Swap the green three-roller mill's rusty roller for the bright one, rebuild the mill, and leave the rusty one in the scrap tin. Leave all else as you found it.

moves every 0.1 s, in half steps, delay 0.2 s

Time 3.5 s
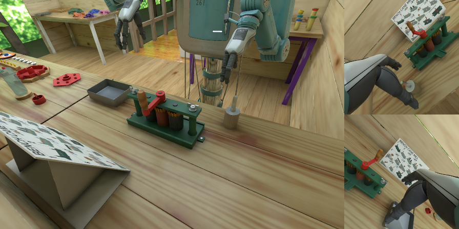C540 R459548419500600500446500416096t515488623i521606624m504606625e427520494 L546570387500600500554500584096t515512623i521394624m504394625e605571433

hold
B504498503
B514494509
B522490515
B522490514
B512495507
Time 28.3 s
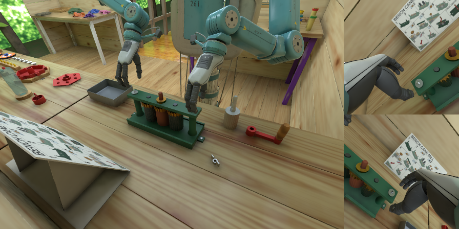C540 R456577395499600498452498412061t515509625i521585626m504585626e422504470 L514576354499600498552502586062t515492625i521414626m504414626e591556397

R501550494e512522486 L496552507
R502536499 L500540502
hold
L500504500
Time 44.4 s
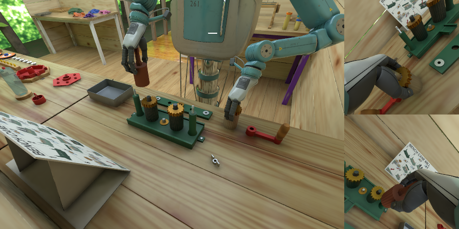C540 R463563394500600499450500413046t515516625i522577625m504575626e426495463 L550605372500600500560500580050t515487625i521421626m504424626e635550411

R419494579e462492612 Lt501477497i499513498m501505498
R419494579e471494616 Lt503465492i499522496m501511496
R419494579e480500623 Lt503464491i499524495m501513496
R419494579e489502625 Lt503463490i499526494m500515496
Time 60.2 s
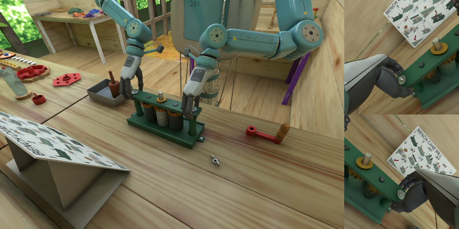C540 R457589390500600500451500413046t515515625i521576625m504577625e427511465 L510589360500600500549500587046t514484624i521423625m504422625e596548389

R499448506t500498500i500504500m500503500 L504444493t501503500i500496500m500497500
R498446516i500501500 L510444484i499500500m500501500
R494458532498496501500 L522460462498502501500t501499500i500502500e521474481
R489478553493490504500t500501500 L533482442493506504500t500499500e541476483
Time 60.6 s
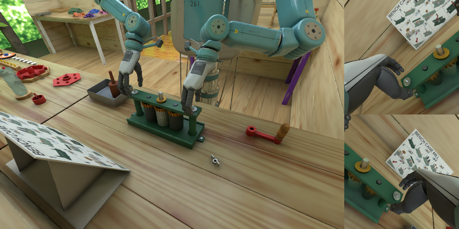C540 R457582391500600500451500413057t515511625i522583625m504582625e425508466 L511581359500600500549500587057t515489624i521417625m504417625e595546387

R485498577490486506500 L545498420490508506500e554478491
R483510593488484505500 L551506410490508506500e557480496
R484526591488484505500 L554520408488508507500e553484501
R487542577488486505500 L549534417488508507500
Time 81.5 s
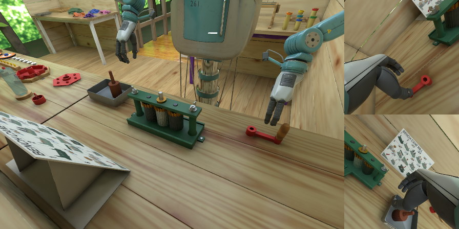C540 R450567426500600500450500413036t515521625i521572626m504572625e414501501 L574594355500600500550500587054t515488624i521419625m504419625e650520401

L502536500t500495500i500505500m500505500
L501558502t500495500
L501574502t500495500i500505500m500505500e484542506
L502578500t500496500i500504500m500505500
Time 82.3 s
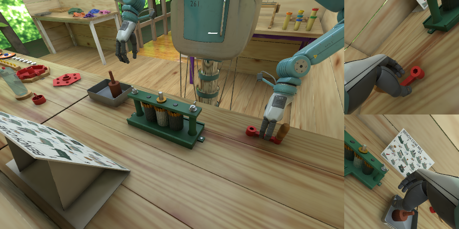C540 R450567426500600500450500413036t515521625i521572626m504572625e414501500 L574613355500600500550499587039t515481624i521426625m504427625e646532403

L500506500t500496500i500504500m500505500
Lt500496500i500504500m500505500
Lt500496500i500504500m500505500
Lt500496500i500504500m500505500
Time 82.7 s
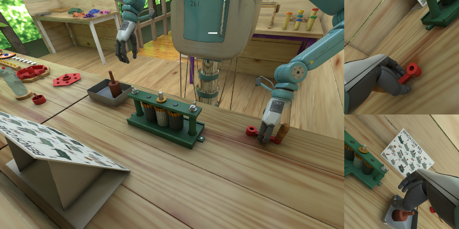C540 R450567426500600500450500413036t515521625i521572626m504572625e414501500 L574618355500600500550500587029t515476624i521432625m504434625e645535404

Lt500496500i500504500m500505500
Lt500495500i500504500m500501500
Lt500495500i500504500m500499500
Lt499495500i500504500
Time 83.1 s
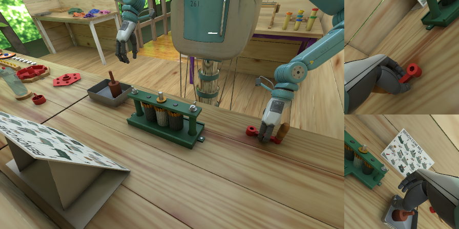C540 R450567426500600500450500413036t515521625i521572626m504572625e414501500 L574618355500600500550500587019t516472624i521437625m504439625e645535404

Lt499495500i500504500
Lt500495500i500499500
Lt500495498i500502499m500502499
Lt501490497i500506498m500504499
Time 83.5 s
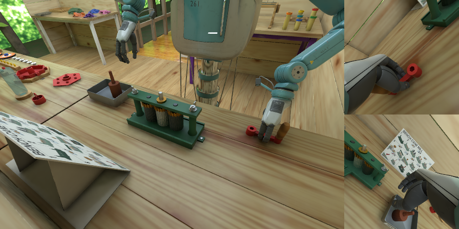C540 R450567426500600500450500413036t515521625i521572626m504572625e414501500 L574618355500600500550500587015t515468625i521440626m504437625e645535404

L500498500t501487495i500510497m500505498
L500482500i500510497
L498460500t501487496i499510497m500505499
L499428498
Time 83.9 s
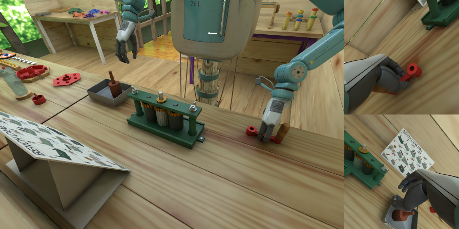C540 R450567426500600500450500413036t515521625i521572626m504572625e414501500 L574617356500600500550499587012t515466624i521440625m504439625e645535404

L498402500
L489392501m500504498
L476396506500502500500
L453412513500516500500
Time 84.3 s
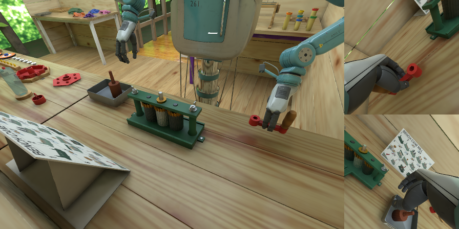C540 R450567426500600500450500413036t515521625i521572626m504572625e414501500 L574601355500600500550500587011t515466624i520440625m504439626e648527402

L432428518500532500500
L412444523500540500500
L401454527500542500500
L396460528500542500500
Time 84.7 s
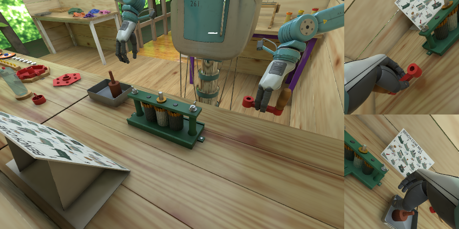C540 R450567426500600500450500413036t515521625i521572626m504572625e414501500 L563584358500600500562500578011t515466624i520440625m504440625e648521398

L396460528500542500500
L396462528501542502500e422530458
L397464526501542502500e414522458
L394470521500546500500e405518460
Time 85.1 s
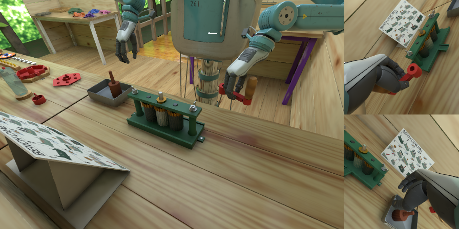C540 R450567426500600500450500413036t515521625i521572626m504572625e414501500 L541576364501600500583500555011t515466624i520440625m504440625e635531391

L390476518500550500500
L390484512500556502500
L389492507500560502500
L387496505500564500500
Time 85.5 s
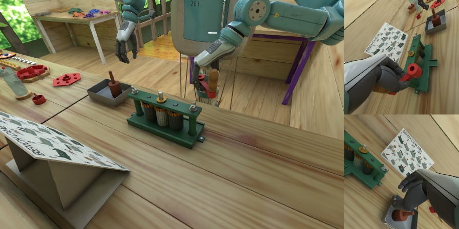C540 R450567426500600500450500413036t515521625i521572626m504572625e414501500 L521571369501600500596499528011t515466624i520440625m504440625e615535383

L390498504500564500500
L399500502500560502500
L413502501500552502500
L437502497498538501500
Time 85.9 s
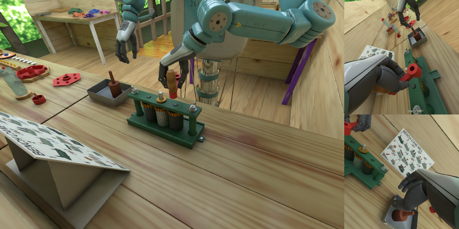C540 R450567426500600500450500413036t515521625i521572626m504572625e414501500 L495570370501600501597499478011t515466624i520440625m504440625e589533378

L455504491498526501500
L468512480498514501500
L473516475
L484510480
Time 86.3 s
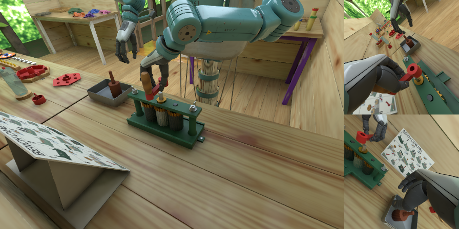C540 R450567426500600500450500413036t515521625i521572626m504572625e414501500 L482571369500600500588500453011t515466624i520440625m504439625e569529380

hold
L500498500500500500500
hold
hold
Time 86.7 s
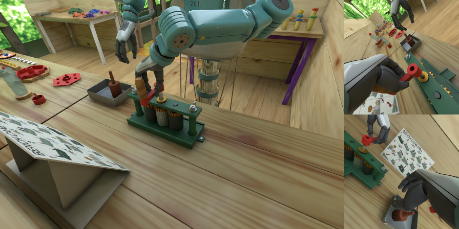C540 R450567426500600500450500413036t515521625i521572626m504572625e414501500 L479573366500600500588500452011t515466624i520440625m504439625e562527382

L502508500497502503500
L504516501496504507500
L503522503497504505500
L500520502
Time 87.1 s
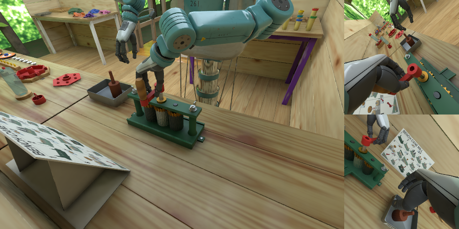C540 R450567426500600500450500413036t515521625i521572626m504572625e414501500 L479575366498600499587501451011t515466624i520440625m504439625e563527382

L500520502
L500522500498500501500
L502522500
L502518500
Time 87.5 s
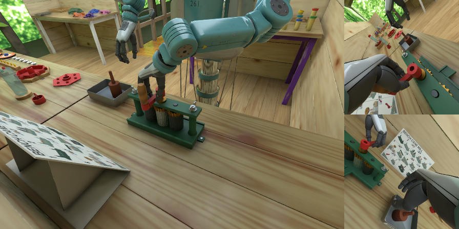C540 R450567426500600500450500413036t515521625i521572626m504572625e414501500 L479579366496600498587502450011t515466624i520440625m504440625e564530383

L500510500
hold
hold
hold
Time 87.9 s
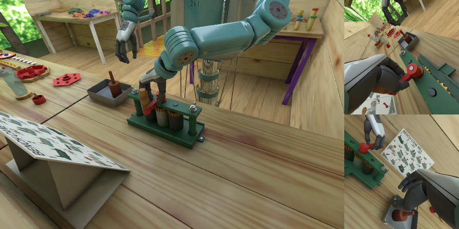C540 R450567426500600500450500413036t515521625i521572626m504572625e414501500 L479583366496600497587502450011t515466624i520440625m504440625e564532384

L500500500t500494498i500505498m500502499
L500502500t501500500i500501500m500501500
Lt500501500i500499500m500499500
L500496502t500501500i500498500m500498500
L500476500t500502500i500498500m500497500
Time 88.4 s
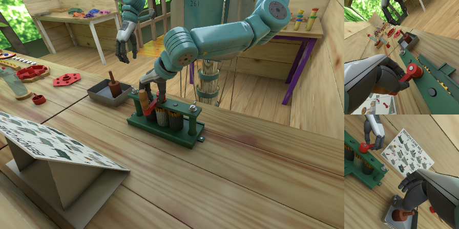C540 R450567426500600500450500413036t515521625i521572626m504572625e414501500 L479583366496600497587502450013t516467624i520439626m504439625e564532384

L502456500t500502500i500497500m500497500
L504438507t500508500i500492500m500492500
L510430517t500513500i500487500m500487500
L521438538t500517500i500483500m500483500e542492480
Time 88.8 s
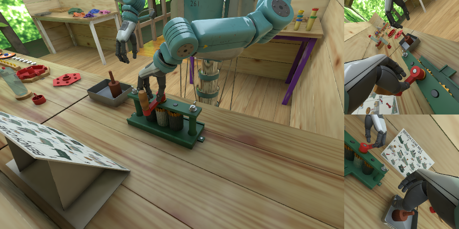C540 R450567426500600500450500413036t515521625i521572626m504572625e414501500 L479577366496600497587502450018t515470624i520437626m504436625e564531383

L534452562t500516500i501485500m501485500
L544458581
L547460586
L541470574
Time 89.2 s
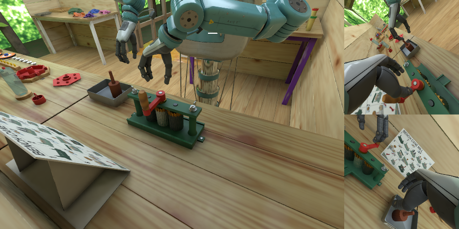C540 R450567426500600500450500413036t515521625i521572626m504572625e414501501 L483566374496600496587502450050t515485625i521420626m504420625e572529379

L528480552
L514490528
L504496509
hold
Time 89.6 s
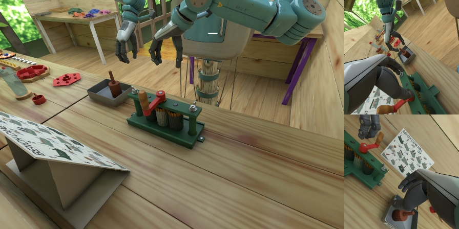C540 R450567426500600500450500413036t515521625i521572626m504572625e414501501 L492559389496600496587502450060t515491625i521416625m504416625e581531378

hold
hold
hold
hold
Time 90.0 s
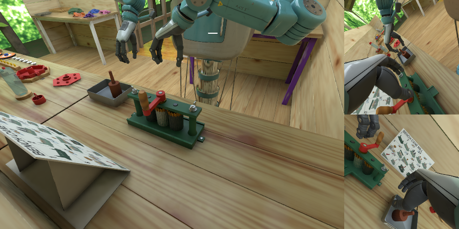C540 R450567426500600500450500413036t515521625i521572626m504572625e414501501 L492558390496600497587502450060t515491625i521416625m504416625e582531378

hold
hold
hold
hold
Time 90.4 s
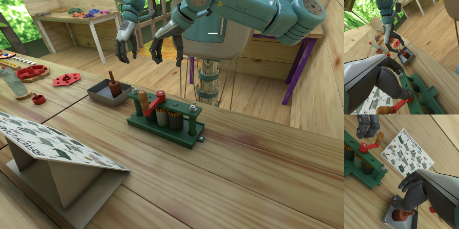C540 R450567426500600500450500413036t515521625i521572626m504572625e414501501 L492558390496600497587502450060t515491625i521416625m504416625e582531378

done
